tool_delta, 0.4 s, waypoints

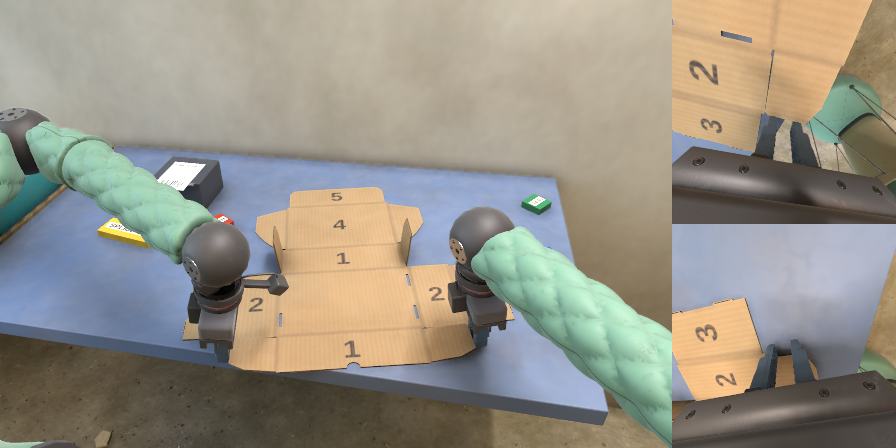R 207 648 610, 11 99 12, 8 11 -99, 20. L -199 648 589, -12 99 10, 2 11 -99, 20. Camera 1466, -2 57 82, 100 3 0

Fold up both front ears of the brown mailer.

R492496472503480509500 L505497472503520491500
